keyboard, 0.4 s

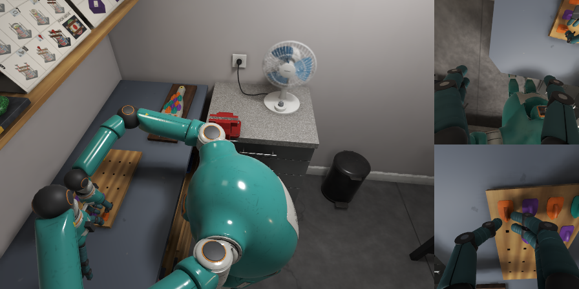R -471 940 539, 1 99 11, -99 -1 14, 14, tips 0 -16 146, 12 15 147, -12 15 147. L -353 719 298, 0 100 0, -2 0 100, 126, tips 0 75 145, 12 -74 147, -12 -74 147. Base. Camera 1002, -1 73 69, 100 2 0

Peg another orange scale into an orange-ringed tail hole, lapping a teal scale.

R> d1 f17 w1
